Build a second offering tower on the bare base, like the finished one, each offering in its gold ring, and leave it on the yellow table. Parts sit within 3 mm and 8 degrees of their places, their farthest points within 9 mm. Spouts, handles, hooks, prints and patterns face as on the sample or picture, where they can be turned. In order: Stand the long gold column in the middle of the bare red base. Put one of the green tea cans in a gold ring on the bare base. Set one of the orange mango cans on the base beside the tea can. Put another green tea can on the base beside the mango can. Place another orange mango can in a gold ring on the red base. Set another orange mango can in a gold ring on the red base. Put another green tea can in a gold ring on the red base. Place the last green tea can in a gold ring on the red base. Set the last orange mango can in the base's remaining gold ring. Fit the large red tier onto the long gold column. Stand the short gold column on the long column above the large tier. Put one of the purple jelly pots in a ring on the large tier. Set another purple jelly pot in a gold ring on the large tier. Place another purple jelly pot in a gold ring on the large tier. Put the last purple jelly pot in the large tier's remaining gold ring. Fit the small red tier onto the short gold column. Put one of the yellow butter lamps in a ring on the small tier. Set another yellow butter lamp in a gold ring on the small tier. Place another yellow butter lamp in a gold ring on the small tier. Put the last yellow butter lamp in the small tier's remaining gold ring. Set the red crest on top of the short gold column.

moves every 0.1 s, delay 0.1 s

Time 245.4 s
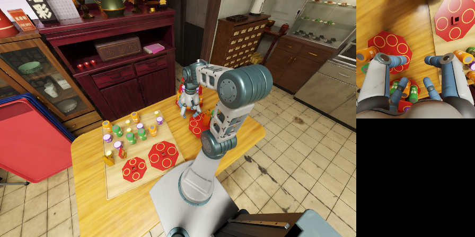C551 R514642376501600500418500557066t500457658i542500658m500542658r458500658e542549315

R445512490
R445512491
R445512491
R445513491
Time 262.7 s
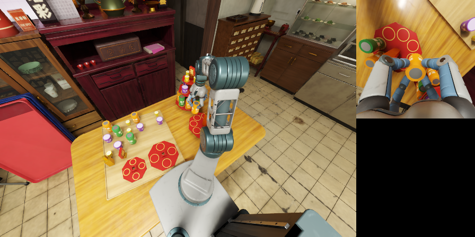C551 R535647402499600500466500594046t500468657i532500657m500533657r467500657e539553336

R546498519501498499500
R541507516500498500500
R528521511500499500500
R515533506501499499500
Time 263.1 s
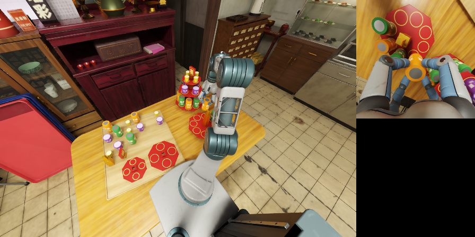C551 R553648410499600499463500593046t500468657i532500657m500533657r467500657e547556342

R505539502501499499500
R500538500
R499528500
R500517500
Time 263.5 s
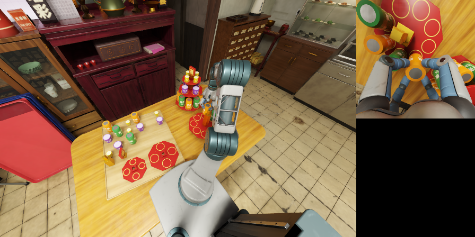C551 R556664411500600500462500593046t500468657i532500657m500533657r467500657e549561349

R500507499
hold
hold
R499499500
hold
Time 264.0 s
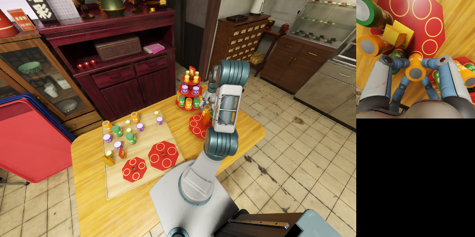C551 R555667411500600500462500593046t500468657i532500657m500533657r467500657e549562351

hold
R500503500
R500507500500499500500
R500508500
R500506500
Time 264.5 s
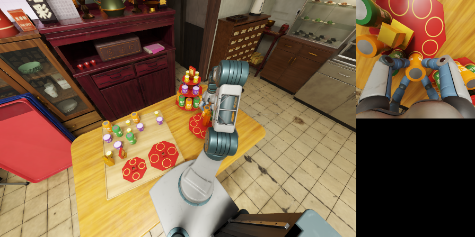C551 R555669411500600500462500592046t500468657i532500657m500533657r467500657e549563352

R500504500
R500503500t500507498i488500496m499488496r512500496
Rt500502499i496500499m500496499r504500499
Rt500499500i501500500m500501500r499500500
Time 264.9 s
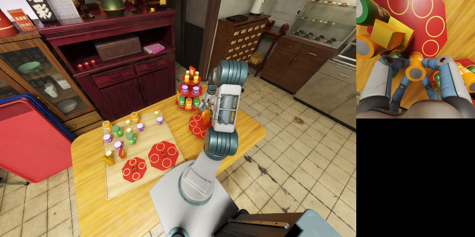C551 R555671411500600500462500592047t500468657i533500657m500533657r467500657e549563353

Rt500497500i503500500m500503500r497500500
Rt500496500i504500500m500504500r496500500
hold
hold
Rt500499500
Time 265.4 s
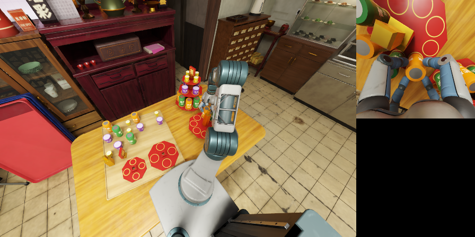C551 R555671411500600500462500592056t500463657i537500658m500538658r463500658e549563353

Rt500499500i501500500r499500500
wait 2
R500496500
R500491500
R500481500
R499472500t500496500i504500500m500504500r496500500
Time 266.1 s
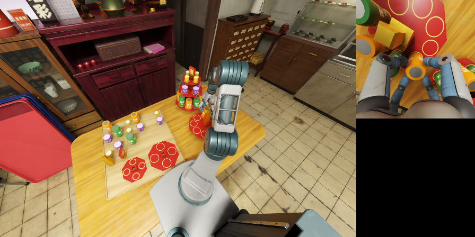C551 R555669411500600500462500592057t500462657i538500658m500538658r462500658e549563352

R499464500
R497460499i504500500m500504500
R487464499
R474473498
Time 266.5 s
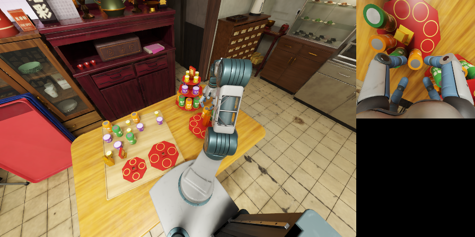C551 R555655411500600500462500592064t500458657i542500658m500542658r458500658e548558346

R459482498e485495492
R450488497
R446493496
R444497496
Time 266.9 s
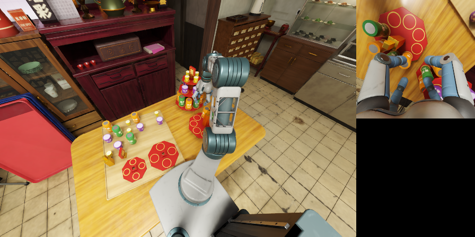C551 R537645410500600500462500592066t500458657i543500658m500543658r458500658e539555342

R444499496
R445501496
R445502497
R445503497
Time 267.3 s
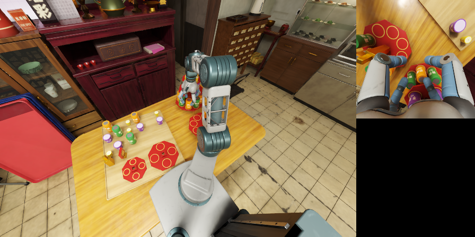C551 R516645408500600500462500592066t500458657i543500658m500543658r458500658e531555342

R445503496
R445504496
R445505497
R445505497
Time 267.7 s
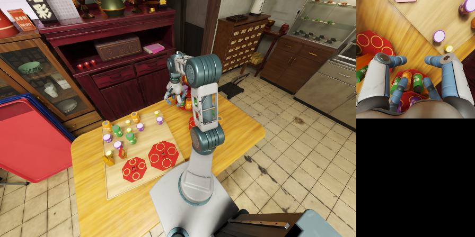C551 R493647406500600500462500592066t500458657i543500658m500543658r458500658e520556345

R445506496
R445506496
R446507497
R446508497
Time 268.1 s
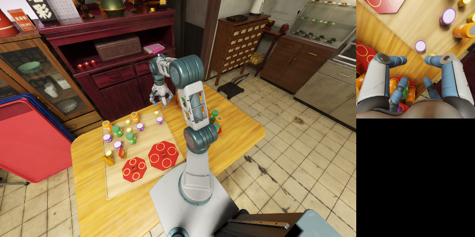C551 R470649405500600500462500592066t500458657i543500658m500543658r458500658e506558348

R446509496
R446510496e467516508
R446512496
R447514496
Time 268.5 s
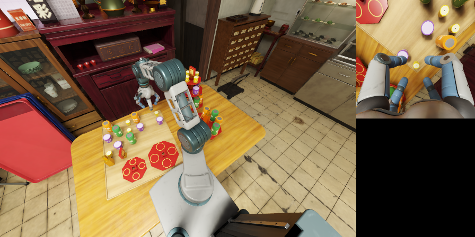C551 R447653403501600500462500592066t500458657i543500658m500543658r458500658e491564351

R448517496
R450520497
R460523498
R470524498
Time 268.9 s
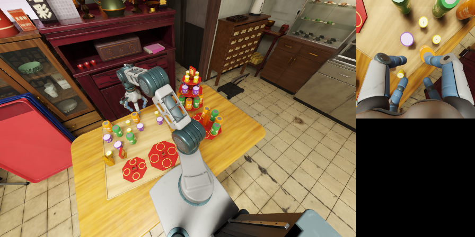C551 R423661401501600500462501592066t500458657i543500658m500543658r458500658e471576354

R483520499
R493514500
R499507501
R500502500
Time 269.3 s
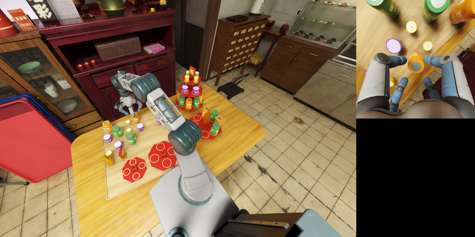C551 R417668401500600500462500592066t500458657i543500658m500543658r458500658e467580355

R500500500
hold
hold
R500506500
R500511500
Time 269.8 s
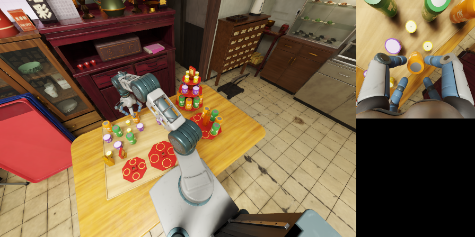C551 R417669401500600500462500592066t500458657i543500658m500543658r458500658e467580355

R500514501
R500514500i498500499m500498499r502500499
R500512500t500503499i493500498m500493498r507500498
R500509500t500500501i499500500m500499500r501500500
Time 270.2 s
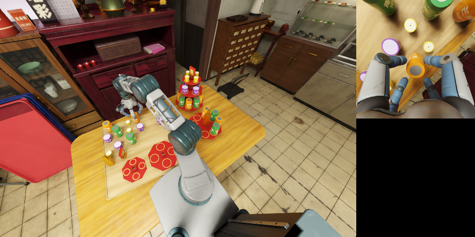C551 R416674401500600500462500592065t500458657i542500658m500542658r458500658e466582356

Rt500504499i495500499m500495499r505500499
R500501500t500500501i502500501m500502501r498500501
hold
Rt500504501i497500501m500497501r503500501
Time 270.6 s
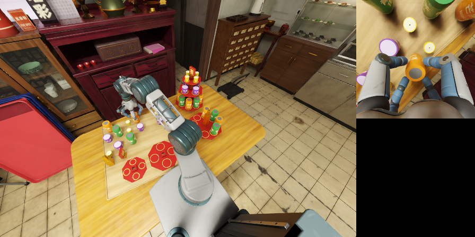C551 R416677401500600500462500592060t500460657i539500657m500539657r462500657e466583356

hold
Rt500506500i495500500m500495500r505500500
Rt500506500i495500500m500495500r505500500
Rt500506500i495500500m500495500r505500500
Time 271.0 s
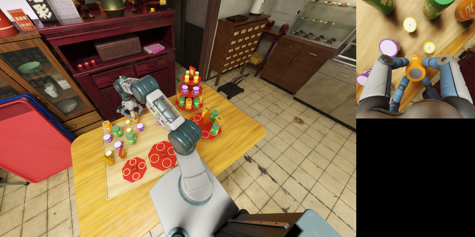C551 R416677401500600500462500592051t500465658i535500658m500535658r465500658e466583356

Rt500501500i495500500m500499500r501500500
Rt500504498i496500498m500495498r505500498
Rt500508496i491500496m500489496r511500496
Rt500512495i485500494m500484494r517500494
Ri485500494m500483494r517500494
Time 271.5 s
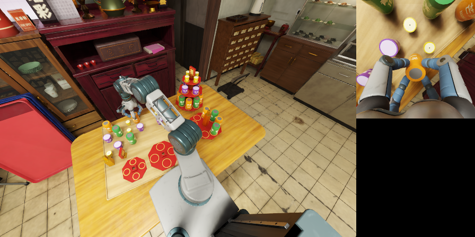C551 R416677401500600500462500592047t500468657i533500657m500534658r466500657e466583356

hold
Rr516500494
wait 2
R501495500
R502489500
R505479499
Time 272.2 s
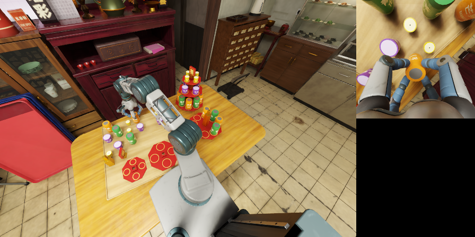C551 R417676401500600500462500592046t500468657i532500657m500533657r467500657e466583356

R510470497
R522463494500499500500
R535462491500498500500
R545467489499497500500
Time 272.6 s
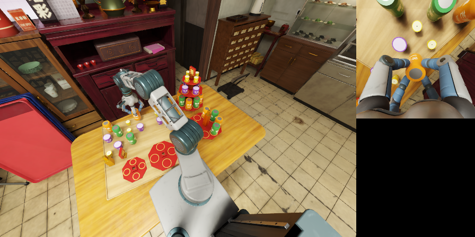C551 R423663399500600501461499592046t500468657i532500657m500533657r467500657e472575353

R550474487499496500500
R553481486499495500500e547475485
R555485485500494499500e547479484
R557488485499494499500e545481482
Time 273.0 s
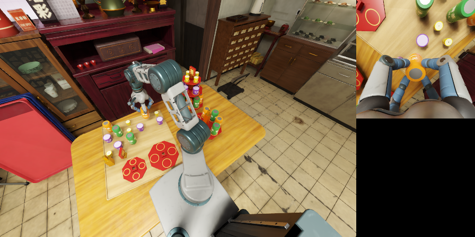C551 R444653394499600500455499589046t500468657i532500657m500533657r467500657e490562347

R556490485499493499500e543482481
R555491486499493500500
R556491486499493500500
R557491486500494499500
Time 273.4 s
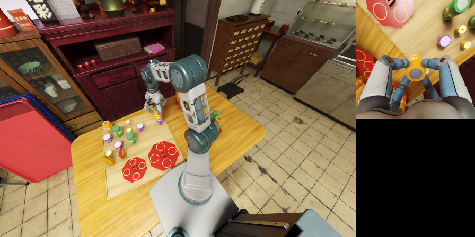C551 R468649388499600500447499585046t500468657i532500657m500533657r467500657e509555339

R556491485500493499500
R556492485499493499500
R556493486499494499500
R556493486499494500500
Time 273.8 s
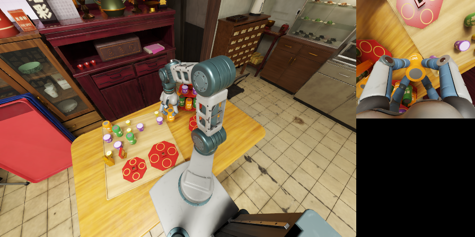C551 R491646382500600500438499579046t500468657i532500657m500533657r467500657e526550329

R556494485499494500500
R556495485500493499500
R555497486500493499500
R555500486500494499500
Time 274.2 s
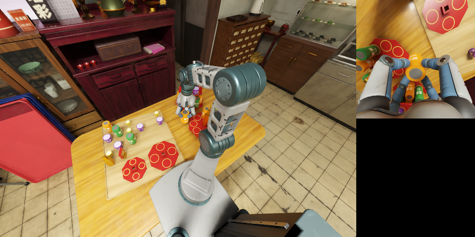C551 R515644376499600500431499572046t500468657i532500657m500533657r467500657e540549317

R556503485499494500500
R555508486500494500500
R553513487500494499500
R544523488500495499500
